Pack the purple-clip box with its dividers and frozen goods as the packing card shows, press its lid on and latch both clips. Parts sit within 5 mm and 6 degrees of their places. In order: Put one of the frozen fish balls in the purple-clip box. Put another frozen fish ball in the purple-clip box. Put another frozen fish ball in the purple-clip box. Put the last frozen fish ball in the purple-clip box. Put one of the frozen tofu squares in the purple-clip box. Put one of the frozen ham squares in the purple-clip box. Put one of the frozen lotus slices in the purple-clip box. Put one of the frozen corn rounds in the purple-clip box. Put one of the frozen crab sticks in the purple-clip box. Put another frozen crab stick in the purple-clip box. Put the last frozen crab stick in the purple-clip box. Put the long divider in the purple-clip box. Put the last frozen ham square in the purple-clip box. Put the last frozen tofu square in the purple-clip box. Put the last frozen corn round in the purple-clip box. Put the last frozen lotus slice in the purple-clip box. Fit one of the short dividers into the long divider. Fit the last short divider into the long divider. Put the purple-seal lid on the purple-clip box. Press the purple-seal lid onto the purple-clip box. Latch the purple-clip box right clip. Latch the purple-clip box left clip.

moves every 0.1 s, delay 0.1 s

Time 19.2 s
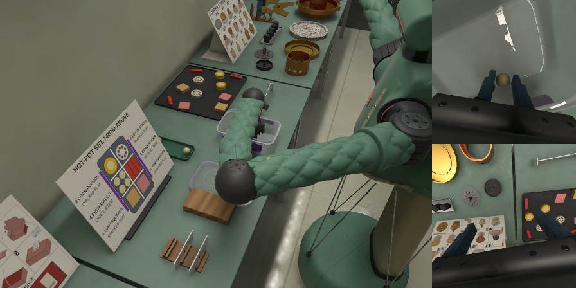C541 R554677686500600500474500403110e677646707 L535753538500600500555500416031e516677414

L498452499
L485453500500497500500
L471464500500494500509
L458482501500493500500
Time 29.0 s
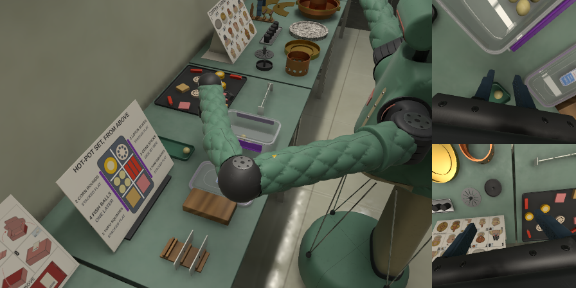C541 R554676686500600500474500403110e677646708 L494736534500600500521500402036e518670410

L477503490500519501500e499502503
L477503490500519500500
L478503490500518500500
L478504490500518500500
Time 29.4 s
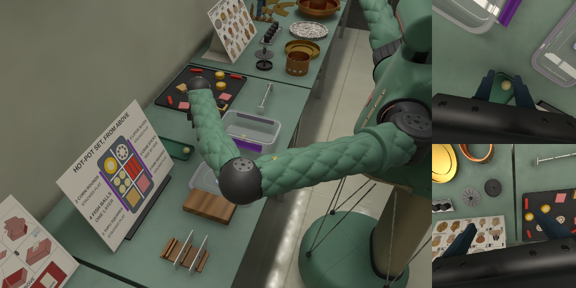C541 R554677686500600500474500403110e677646707 L483738530500600500492500400036e519671409

L478504490500518501500
L478504491500518501500
L484509493500513500500
L491514495500508500500
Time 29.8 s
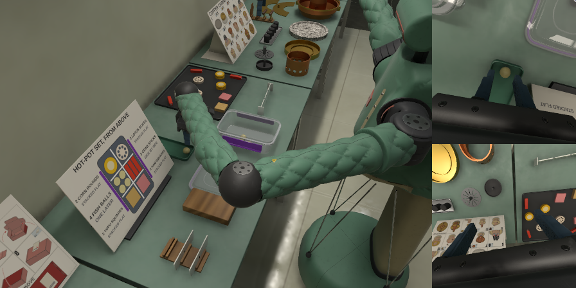C541 R554677686500600500474500403110e677646707 L473741527500600500466500406036e519673408

L496510497
L500502499
hold
hold
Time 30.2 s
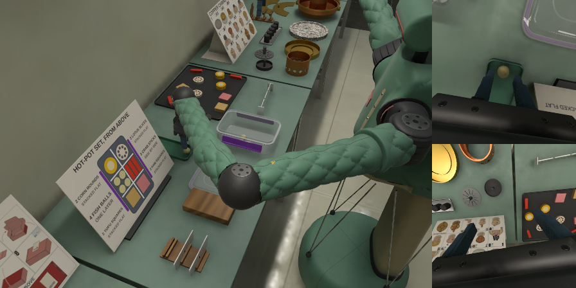C541 R554677686500600500474500403110e677646707 L472745526500600500461500408036e518675409

L501507499
L501515498
L500517498
L500513499e497507507
